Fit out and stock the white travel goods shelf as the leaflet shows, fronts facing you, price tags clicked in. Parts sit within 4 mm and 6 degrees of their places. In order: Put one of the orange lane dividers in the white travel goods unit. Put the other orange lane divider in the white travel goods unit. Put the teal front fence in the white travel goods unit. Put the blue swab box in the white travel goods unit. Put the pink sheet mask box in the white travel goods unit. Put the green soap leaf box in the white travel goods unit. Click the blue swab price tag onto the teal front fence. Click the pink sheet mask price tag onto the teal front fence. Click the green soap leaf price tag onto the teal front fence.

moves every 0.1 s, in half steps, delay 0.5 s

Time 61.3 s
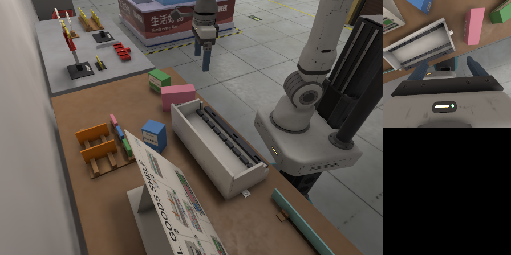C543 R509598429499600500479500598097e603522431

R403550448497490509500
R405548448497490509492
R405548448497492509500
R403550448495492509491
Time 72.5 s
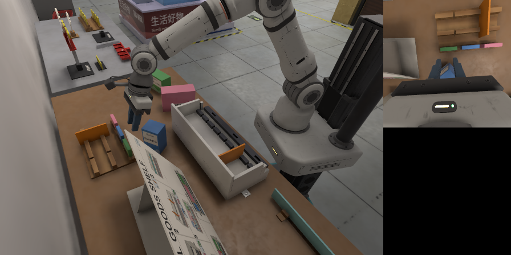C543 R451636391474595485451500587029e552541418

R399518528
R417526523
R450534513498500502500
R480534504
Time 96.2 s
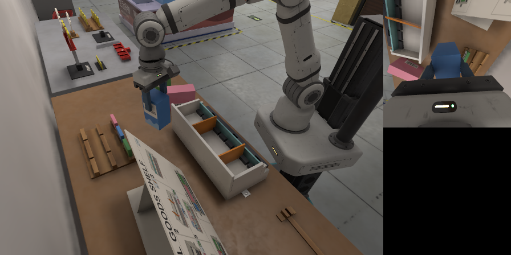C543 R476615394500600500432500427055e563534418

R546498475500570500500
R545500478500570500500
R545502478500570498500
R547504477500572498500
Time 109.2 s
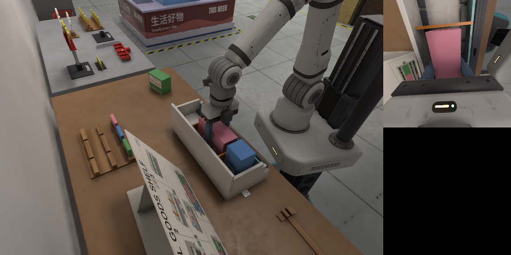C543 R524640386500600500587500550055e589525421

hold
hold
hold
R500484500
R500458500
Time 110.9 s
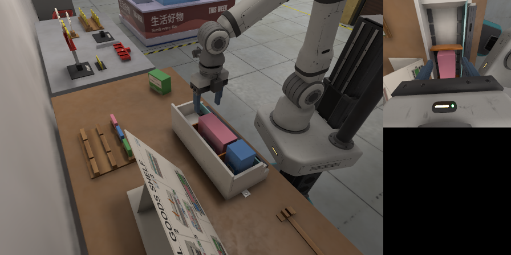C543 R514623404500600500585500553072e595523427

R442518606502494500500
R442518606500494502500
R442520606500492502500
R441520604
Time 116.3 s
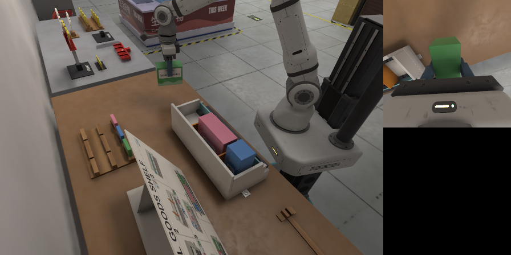C543 R481628467500600500474500597055e563534443

R538480430498426500500
R538480430498426500500
R536480431500426500500
R536480431500426500500
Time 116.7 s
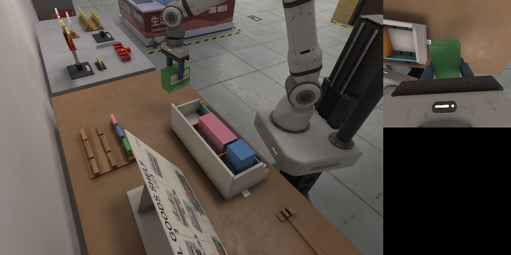C543 R488624452500600501429499570055e573529437

R538480430500426498500
R537486433500428498500
R532508439500436500500
R526534451498448500500
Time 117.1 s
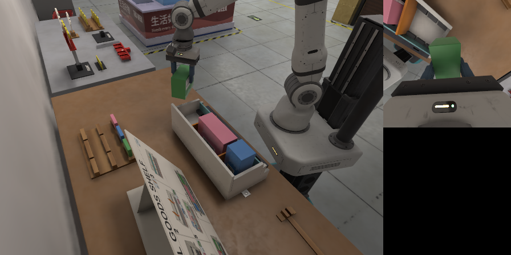C543 R496620438500600500403500525055e582526433

R515546471498470500500
R506544489500488500500
R502526500
hold
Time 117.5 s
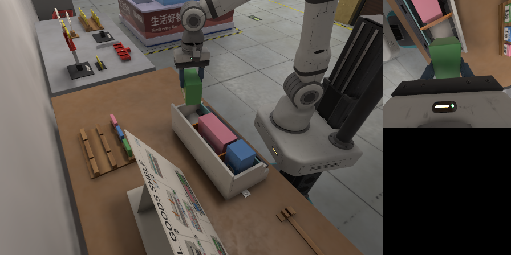C543 R504617422500600501405500468055e591524429

hold
hold
hold
R498522502500502498500
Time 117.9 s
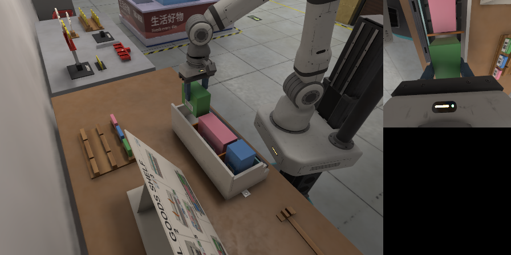C543 R507625417500600500413500450055e589524428

R497544505
R498564502
R502564498
R503556495
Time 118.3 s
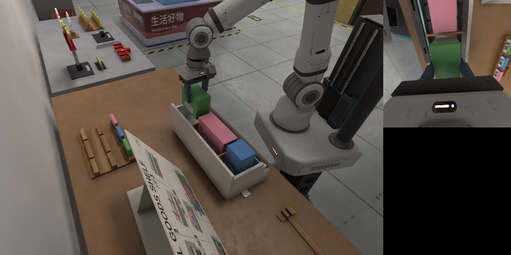C543 R507626417500600500413500450055e589524428

R500542498
R500530500
R500522500
R500512500
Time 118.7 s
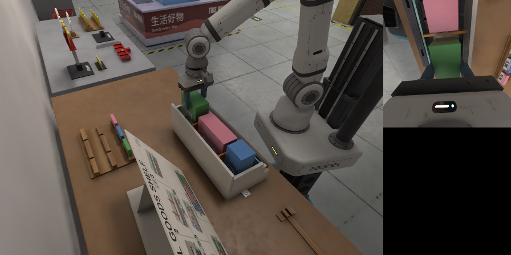C543 R506635417501600500413501451055e584525428

R500504500
hold
hold
R500502500500500500517
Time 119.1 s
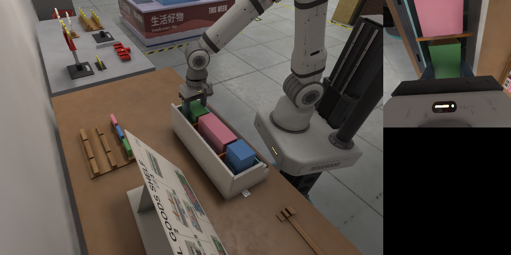C543 R507644417500600500413501451055e579527427

hold
hold
hold
hold
hold
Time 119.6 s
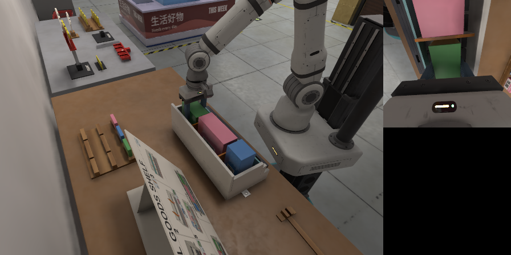C543 R507645417500600500413500451055e578527427

R500486500
R500462500
R500438500
R496420501
R479420496500500500497
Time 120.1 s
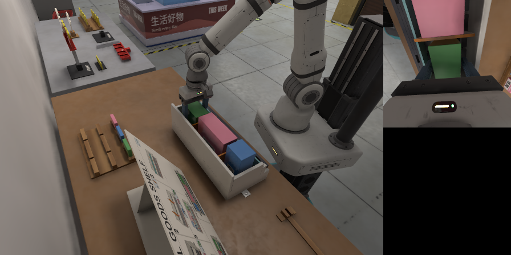C543 R507645417500600500413500451072e578527427

R452432490
R424464485
R406500484500500498497
R399524481
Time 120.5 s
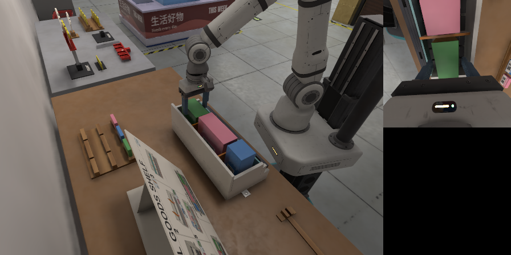C543 R506636417500600500413500451072e582526427

R397534482500500500497
R397536482
R397538482500500502497
R397538480
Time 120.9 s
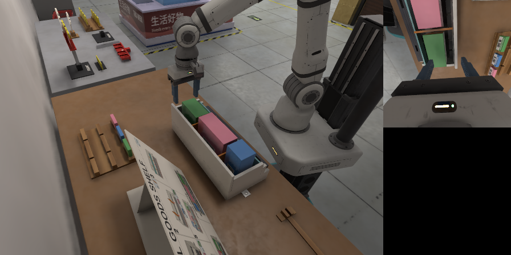C543 R495625415500600500413500451066e581526427

R399536479498500502497
R399536481
R397536482500500502497
R401536483
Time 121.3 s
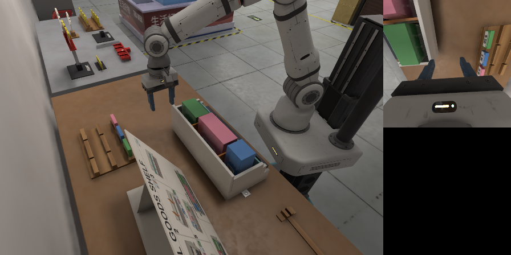C543 R474632411501600500413501451060e561534424

R409534482500500502497
R433532488
R462532493498500502497
R485524497
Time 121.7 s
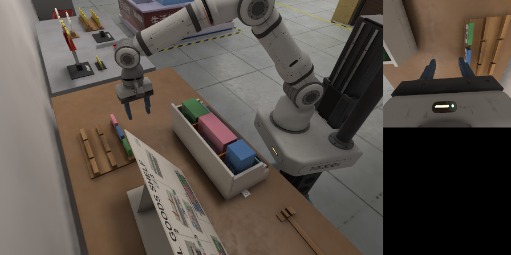C543 R454639408501600500413501451054e542548421

R496510499500500502497
hold
R500500500500500500497
hold
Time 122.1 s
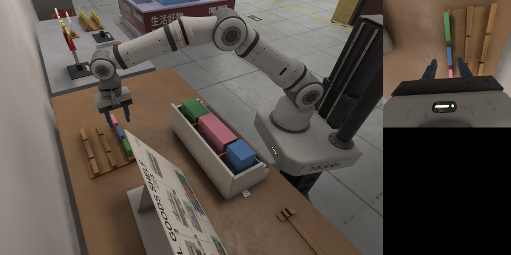C543 R437646405501600500413501451048e527565418

R500500502500500500497
R502498500
R502498500500500500497
hold
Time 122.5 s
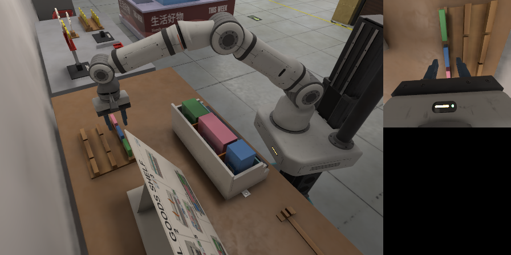C543 R436649404500600500413500451042e526567418

R500508500500500500496
R500528502
R502548502
R502552500
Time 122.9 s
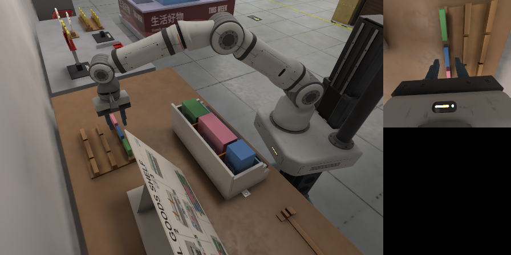C543 R436649404500600500413500451036e526567418

R502540500
R500520500
hold
hold
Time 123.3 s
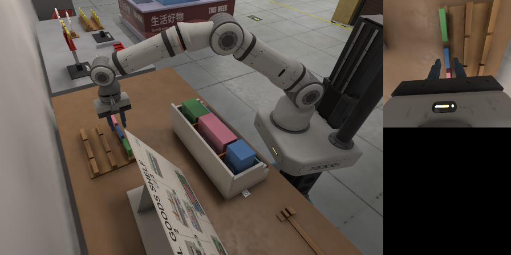C543 R436652405500600500413500451032e525568418

R500500500500500500468
hold
hold
hold
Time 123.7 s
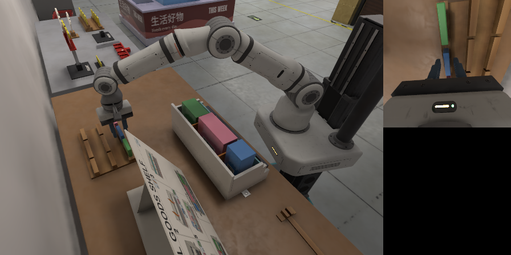C543 R436659405500600500413500451032e524570417

hold
hold
hold
hold
R500472500
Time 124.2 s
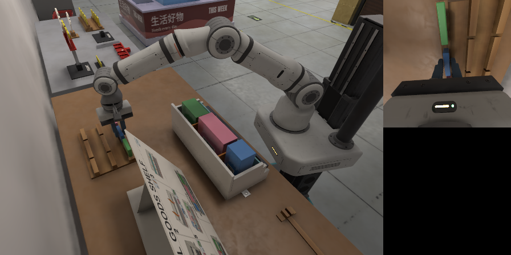C543 R436659405500600500413500451014e524570417

R502444500
R508418499
R515412495
R539416489
R564428484
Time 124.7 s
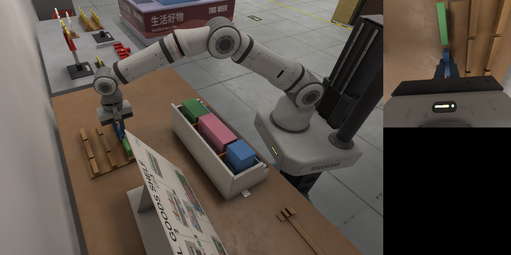C543 R436659405500600500413500451012e524570417

R588446478
R599464474
R607474473
R609476472
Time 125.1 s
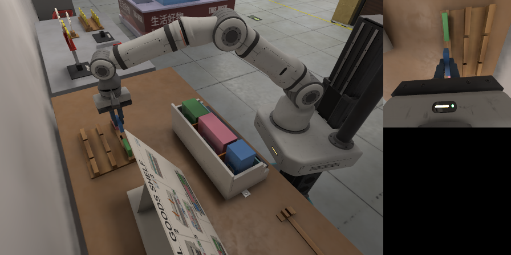C543 R440641404500600500413500451012e530562418

R609476472
R607478473
R607478471
R609478472
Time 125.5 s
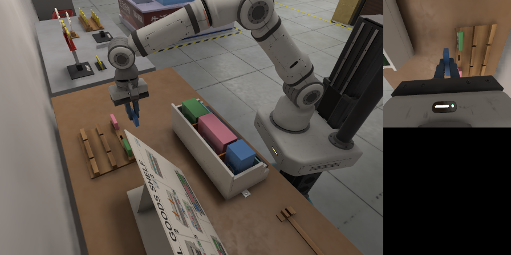C543 R456633399499600500413500451012e542549417

R609478470
R609476472
R607476473
R607476473
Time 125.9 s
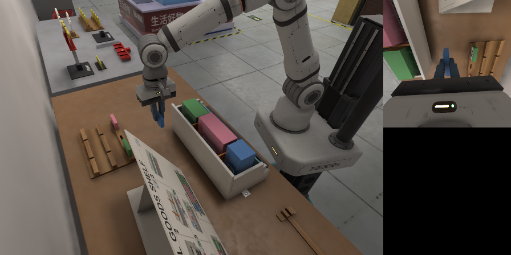C543 R478629393499600500413500451012e559536417

R607478471
R609478470
R609478470
R609476470
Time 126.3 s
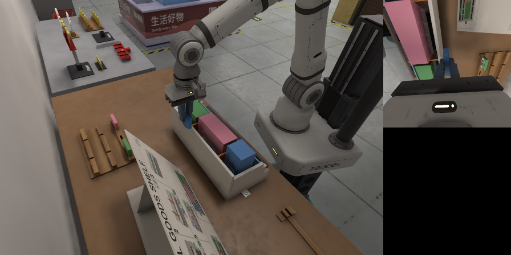C543 R500624387499600500413500451012e577528419

R607478471
R607484473
R605504473
R597528473
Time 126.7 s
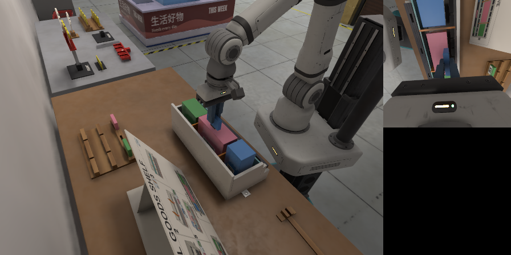C543 R525619381499600500413499451012e598523425

R573562479
R546588486
R521600492
R506594497
